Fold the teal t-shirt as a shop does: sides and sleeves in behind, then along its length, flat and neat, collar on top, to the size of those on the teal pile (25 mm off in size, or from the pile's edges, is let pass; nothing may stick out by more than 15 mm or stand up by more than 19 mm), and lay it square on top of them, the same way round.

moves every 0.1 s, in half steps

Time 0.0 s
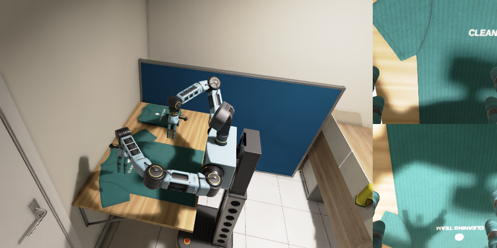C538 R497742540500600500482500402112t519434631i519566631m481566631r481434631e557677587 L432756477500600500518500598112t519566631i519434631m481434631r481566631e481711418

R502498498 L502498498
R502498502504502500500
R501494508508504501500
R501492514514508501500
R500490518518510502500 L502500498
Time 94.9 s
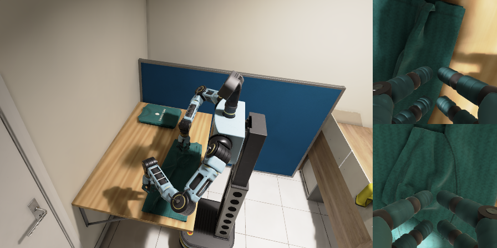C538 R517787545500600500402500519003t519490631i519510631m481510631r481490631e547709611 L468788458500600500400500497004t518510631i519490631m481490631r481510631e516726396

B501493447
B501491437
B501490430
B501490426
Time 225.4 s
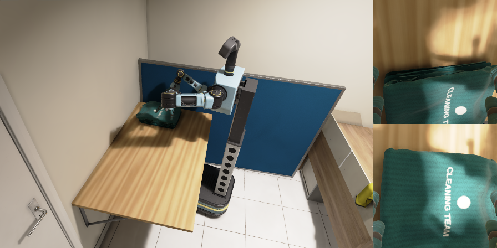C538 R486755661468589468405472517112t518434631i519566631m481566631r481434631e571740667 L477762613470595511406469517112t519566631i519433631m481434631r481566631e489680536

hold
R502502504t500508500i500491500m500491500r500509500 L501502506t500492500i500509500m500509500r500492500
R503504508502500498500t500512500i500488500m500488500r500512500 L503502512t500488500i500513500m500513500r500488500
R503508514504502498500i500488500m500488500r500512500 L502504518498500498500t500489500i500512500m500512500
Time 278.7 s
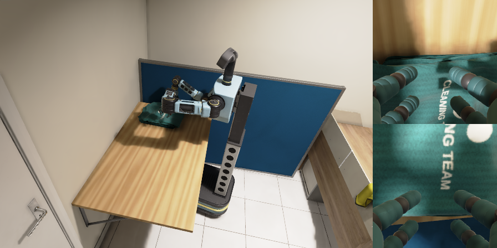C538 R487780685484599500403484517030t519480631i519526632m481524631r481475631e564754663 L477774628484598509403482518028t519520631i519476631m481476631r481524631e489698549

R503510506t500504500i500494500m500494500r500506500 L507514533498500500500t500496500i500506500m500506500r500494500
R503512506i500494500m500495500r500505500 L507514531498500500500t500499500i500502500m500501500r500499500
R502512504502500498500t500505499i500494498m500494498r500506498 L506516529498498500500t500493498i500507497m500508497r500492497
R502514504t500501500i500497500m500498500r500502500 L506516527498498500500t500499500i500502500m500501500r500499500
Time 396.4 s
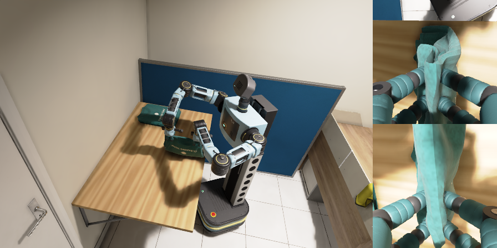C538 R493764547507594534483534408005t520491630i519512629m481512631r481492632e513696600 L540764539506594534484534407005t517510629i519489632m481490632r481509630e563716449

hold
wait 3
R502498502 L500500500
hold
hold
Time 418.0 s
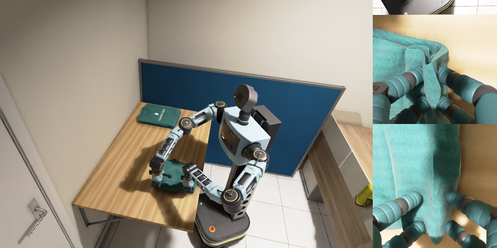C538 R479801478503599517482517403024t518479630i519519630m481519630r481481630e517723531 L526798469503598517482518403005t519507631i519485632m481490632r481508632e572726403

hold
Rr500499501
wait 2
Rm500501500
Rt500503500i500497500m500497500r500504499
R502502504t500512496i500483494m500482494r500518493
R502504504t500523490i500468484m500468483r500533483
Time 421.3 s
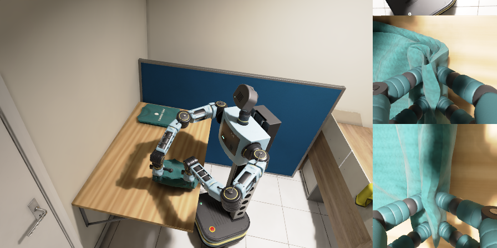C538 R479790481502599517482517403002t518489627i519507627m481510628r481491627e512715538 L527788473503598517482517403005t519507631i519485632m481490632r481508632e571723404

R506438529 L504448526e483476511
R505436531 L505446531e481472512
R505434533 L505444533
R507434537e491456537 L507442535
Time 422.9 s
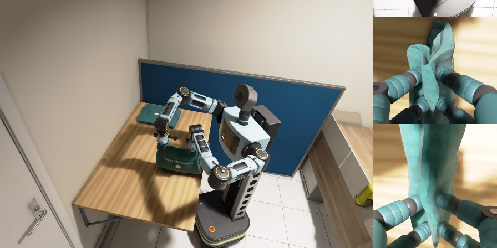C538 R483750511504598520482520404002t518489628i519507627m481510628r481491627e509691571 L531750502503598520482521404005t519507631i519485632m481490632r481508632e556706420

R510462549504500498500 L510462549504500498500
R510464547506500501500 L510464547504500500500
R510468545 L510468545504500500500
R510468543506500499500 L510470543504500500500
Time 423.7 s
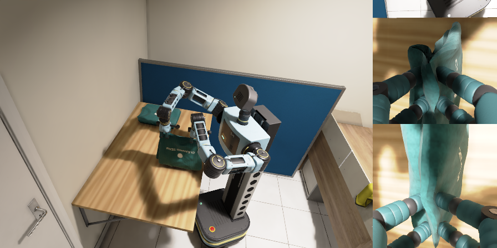C538 R486740526504597524483524405002t518489628i519507627m481509628r481491628e512687584 L533740517505597524482525405005t519507631i519485632m481490633r481508632e551700432

R507488517502500500500 L507490517
Rt500523488
hold
L502498498
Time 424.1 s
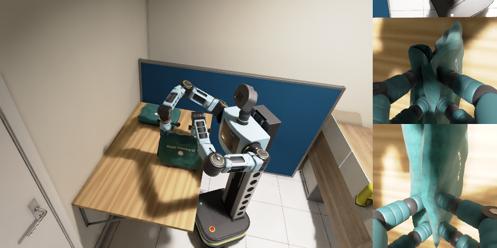C538 R486739528504597525483525405002t518489628i519507627m481510628r481491628e513687585 L533739519505597525482526405005t519506631i519485632m481490633r481508632e550700433

Rt500523487i500468477m500465475
Rr500534475
hold
hold
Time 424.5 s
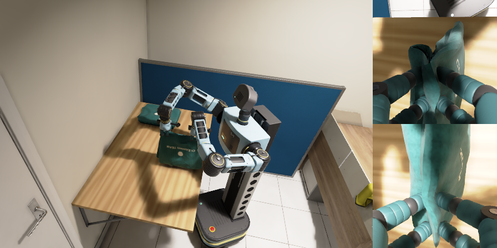C538 R486739528504597525483525405002t518489628i519507627m481509628r481491628e513687585 L533739519505597525482526405005t519506631i519485632m481490633r481508632e550700433

R502498496 L504498496
hold
hold
hold
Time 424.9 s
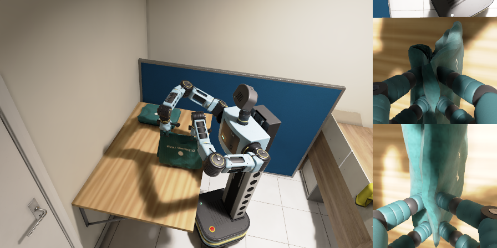C538 R486739528504597525483525405002t518489628i519507627m481509628r481491628e513687585 L533739519505597525482526405005t519506631i519485632m481490633r481508632e550700433

hold
R504496498e501492494 L504496498
R504486498e501482494 L502486498e500488500
R504468498e501466494 L502470498e500470500
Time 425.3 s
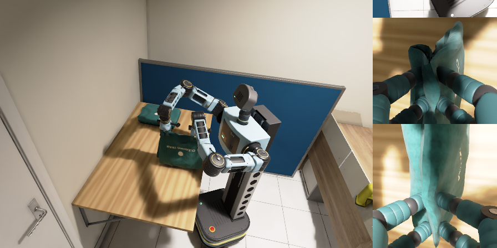C538 R486738528504597525483525405002t518489628i519507627m481509628r481491628e513686585 L533738519505597525482526405005t519506631i519485632m481490633r481508632e550699433

R504450498e498456496 L502452498e500456500
R502436500e499446494 L504438498e500444502
R502436500e499444494 L504436500e500444502
R502440498e499446494 L504440500e500444502
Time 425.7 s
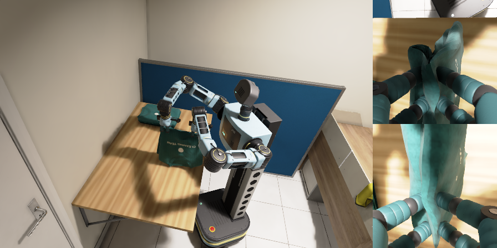C538 R486729528504597525483525405002t518489628i519507627m481509628r481491628e513677585 L533729519505597525482526405005t519506631i519485632m481490633r481508632e551691433

R504446498e499448494 L504446498e500448500
R504446498e498450496 L502448498e500450500
R504448498e498450496 L502450498e500452500
R502454498e498452496 L502456498e500454500
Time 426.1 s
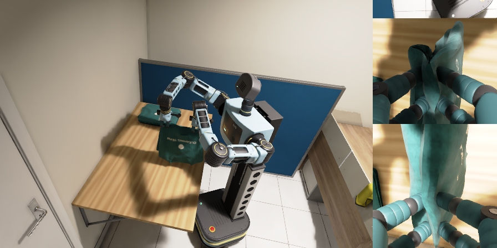C538 R486720528504597525483525405002t518489628i519507627m481509628r481491628e513668585 L533720519505597525482526405005t519506631i519485632m481490633r481508632e551682433

R502470500e496464496 L504470498e498466498
L504486498
hold
hold
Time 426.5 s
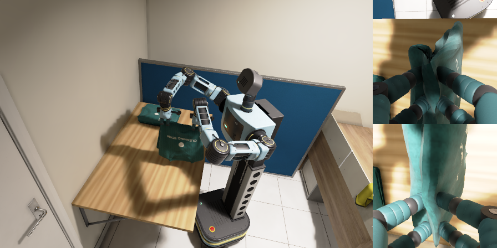C538 R486716528504597525483525405002t518489628i519507627m481509628r481491628e513664585 L533716519505597525482526405005t519506631i519485632m481490633r481508632e550677433

R504498498
hold
hold
hold
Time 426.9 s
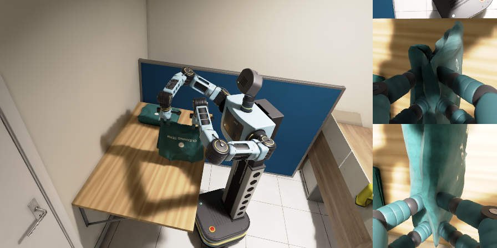C538 R486716528504597525483525405002t518489628i519507627m481509628r481491628e513664585 L533716519505597525482526405005t519506631i519485632m481490633r481508632e550677433

B498497500
B494489500
B488478500
R503498508500500500500 B481466500
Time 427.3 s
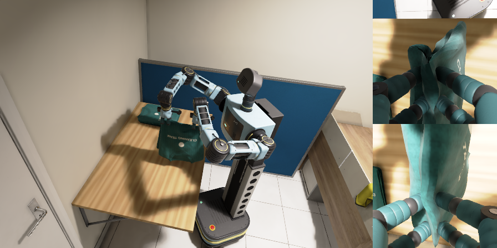C538 R487716531504597525483526405002t518489628i519507627m481509628r481491628e514664590 L534716522505596526482526405005t519506631i519485632m481490633r481508632e551677438

B475457499
B471450499
B469446499
B469444500
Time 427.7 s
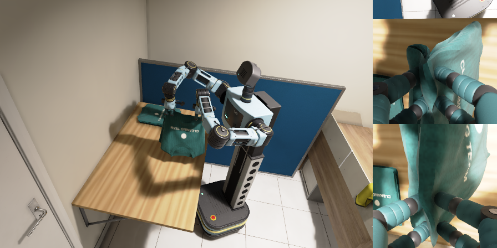C538 R491716556504597525483525405002t518489628i519507627m481509628r481491628e518664613 L539716548505597525482526405005t519506631i519485632m481490633r481508632e555677461

B470446500
B472451500
B475457499
B480466499
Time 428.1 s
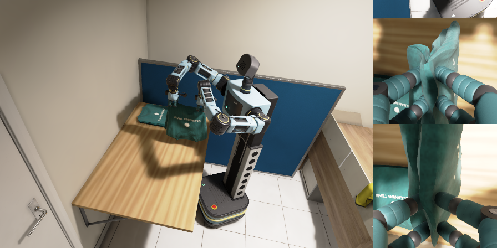C538 R495716581504597525483525405002t518489628i519507627m481509628r481491628e522664637 L542716572505597525482526405005t519506631i519485632m481490633r481508632e559677485

B487477500
B494489500
hold
hold
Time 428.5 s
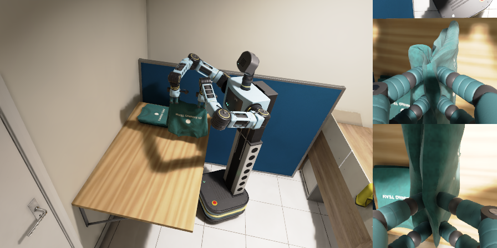C538 R497716588504597525482525405002t518489628i519507627m481509628r481491628e523664643 L544716579505597525482526405005t519506631i519485632m481490633r481508632e561678492

hold
hold
hold
hold
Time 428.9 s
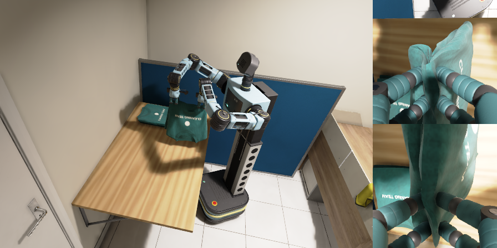C538 R497716587504597525482525405002t518489628i519507627m481509628r481491628e524664644 L544716579505597525482526405005t519506631i519485632m481490633r481508632e560677492

hold
hold
hold
hold
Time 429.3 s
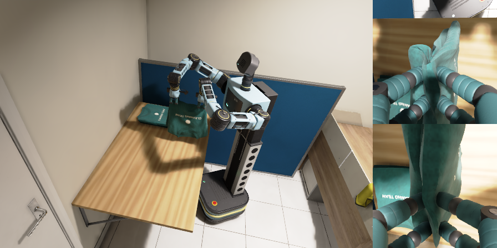C538 R496716587504597525482526405002t518489628i519507627m481509628r481491628e523664644 L544716578505597525482526405005t519506631i519485632m481490633r481508632e561677492

hold
hold
hold
hold
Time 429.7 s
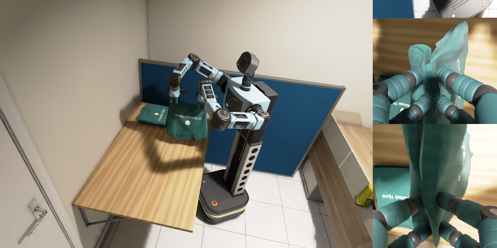C538 R497716587504597525482525405002t518489628i519507627m481509628r481491628e524664644 L544716579505597525482526405005t519506631i519485632m481490633r481508632e561677492

hold
hold
hold
hold
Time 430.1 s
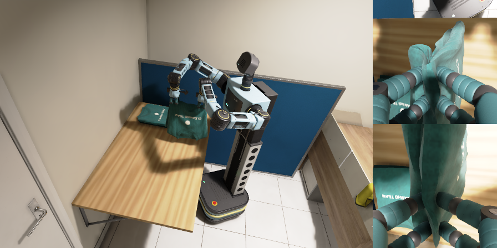C538 R496716587504597525482525405002t518489628i519507627m481509628r481491628e523664644 L544716579505597525482526405005t519506631i519485632m481490633r481508632e561677492

hold
hold
hold
hold
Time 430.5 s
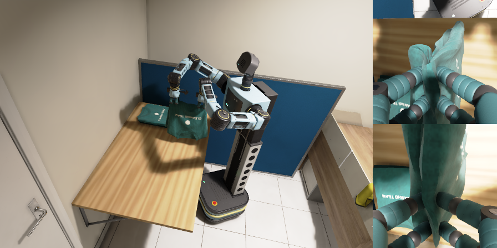C538 R496716587504597525482525405002t518489628i519507627m481509628r481491628e523664644 L544716579505597525482526405005t519506631i519485632m481490633r481508632e561677492

hold
hold
hold
hold
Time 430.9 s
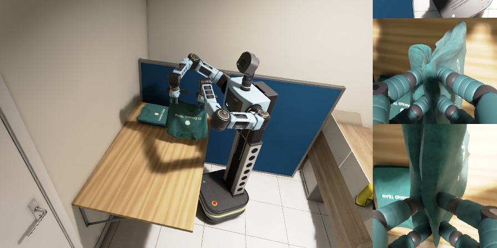C538 R496716587504597525482525405002t518489628i519507627m481509628r481491628e523664644 L544716579505597525482526405005t519506631i519485632m481490633r481508632e561677492

hold
hold
hold
hold
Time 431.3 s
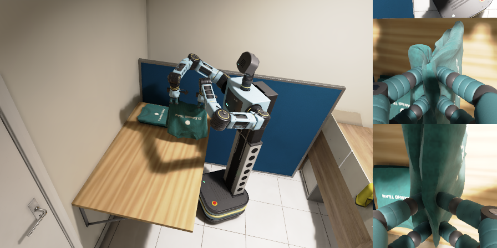C538 R496716587504597525482525405002t518489628i519507627m481509628r481491628e523664644 L544716579505597525482526405005t519506631i519485632m481490633r481508632e561677492

hold
hold
hold
hold
